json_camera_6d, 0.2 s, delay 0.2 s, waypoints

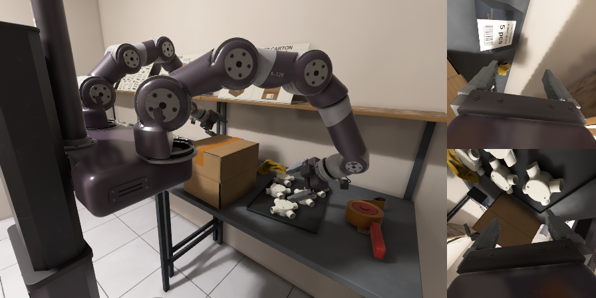R 237 121 725, -50 43 75, -12 82 -55, 94. L -10 -105 1134, 67 45 59, 32 -89 31, 94. Base. Camera 456, 2 -95 -30
{"right": {"position": [0.237, 0.121, 0.725], "rotation": [0.857, 0.369, 0.360, -0.123, 0.824, -0.553], "gripper": 0.094}, "left": {"position": [-0.010, -0.105, 1.134], "rotation": [-0.663, 0.021, 0.748, 0.324, -0.893, 0.312], "gripper": 0.094}, "base": [0.000, 0.000, 0.000]}

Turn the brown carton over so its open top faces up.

{"right": {"position": [0.187, 0.108, 0.763], "rotation": [0.691, 0.684, 0.234, -0.403, 0.633, -0.661], "gripper": 0.094}, "left": {"position": [-0.031, -0.065, 1.105], "rotation": [-0.462, 0.275, 0.843, 0.384, -0.795, 0.470], "gripper": 0.094}, "base": [0.000, 0.000, 0.000]}
